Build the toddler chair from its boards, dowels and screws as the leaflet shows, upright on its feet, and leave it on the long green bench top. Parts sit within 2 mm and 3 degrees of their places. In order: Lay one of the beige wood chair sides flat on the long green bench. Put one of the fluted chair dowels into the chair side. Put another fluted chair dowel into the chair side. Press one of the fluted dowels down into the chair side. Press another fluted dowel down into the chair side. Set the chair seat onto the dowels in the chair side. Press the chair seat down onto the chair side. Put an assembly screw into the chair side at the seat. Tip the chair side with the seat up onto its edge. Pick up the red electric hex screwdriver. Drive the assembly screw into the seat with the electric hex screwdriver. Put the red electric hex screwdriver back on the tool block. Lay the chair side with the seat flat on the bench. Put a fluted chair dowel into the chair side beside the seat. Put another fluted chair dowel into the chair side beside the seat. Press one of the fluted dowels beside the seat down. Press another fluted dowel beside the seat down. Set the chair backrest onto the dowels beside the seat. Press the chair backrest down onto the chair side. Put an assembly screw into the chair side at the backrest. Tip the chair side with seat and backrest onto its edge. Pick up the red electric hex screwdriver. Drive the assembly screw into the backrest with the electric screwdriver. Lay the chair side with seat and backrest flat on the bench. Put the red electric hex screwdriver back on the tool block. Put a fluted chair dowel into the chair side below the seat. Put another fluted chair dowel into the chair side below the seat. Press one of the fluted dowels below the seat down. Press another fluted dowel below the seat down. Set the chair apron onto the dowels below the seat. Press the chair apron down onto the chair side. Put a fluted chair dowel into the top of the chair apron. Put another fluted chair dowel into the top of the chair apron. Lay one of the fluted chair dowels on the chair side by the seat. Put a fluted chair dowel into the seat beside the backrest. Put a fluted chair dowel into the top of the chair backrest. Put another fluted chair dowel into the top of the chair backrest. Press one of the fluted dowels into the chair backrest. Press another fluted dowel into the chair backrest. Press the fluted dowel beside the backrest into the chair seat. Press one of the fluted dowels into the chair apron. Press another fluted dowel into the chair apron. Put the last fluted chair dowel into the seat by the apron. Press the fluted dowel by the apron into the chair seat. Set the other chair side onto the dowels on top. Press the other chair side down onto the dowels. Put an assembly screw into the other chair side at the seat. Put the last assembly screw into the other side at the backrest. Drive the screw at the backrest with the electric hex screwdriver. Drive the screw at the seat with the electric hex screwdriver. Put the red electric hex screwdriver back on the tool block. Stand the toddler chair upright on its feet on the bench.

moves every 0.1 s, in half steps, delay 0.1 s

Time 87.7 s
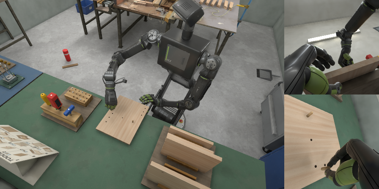C551 R460729402475597491535500407000t515537624i516555625m507544563r490542556l478542551e466699500 L512748432413496450500600493042t515482624i520424625m504424625r488424622l473422609e604730418

hold
hold
R502498501
hold
R503506497
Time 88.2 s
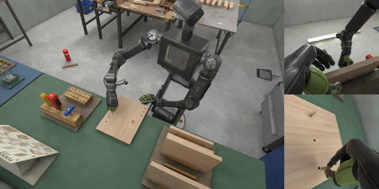C551 R461731401476597491536500407000t515537624i516555625m507544563r490542556l478542551e467700500 L512748432413496450500600493042t515482624i520424625m504424625r488424622l473422609e604730418

R506512496
R505510498
hold
hold
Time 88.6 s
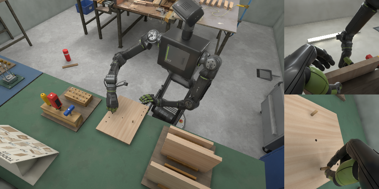C551 R461733401476597491536500407000t515537624i516555625m507544563r490542556l478542551e468701499 L512748432413496450500600493042t515482624i520424625m504424625r488424622l473422609e604730418

hold
R503498499
R503500499
R503504499
R502508501
R502510501
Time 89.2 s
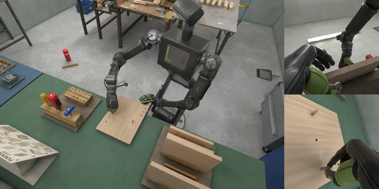C551 R461734400476597491536500407000t515537624i516555625m507544563r490542556l478542551e468702499 L512748432413496450500600493042t515482624i520424625m504424625r488424622l473422609e604730418

R502508501
hold
hold
Rt502506498i501492497
Rt501502499i501497499
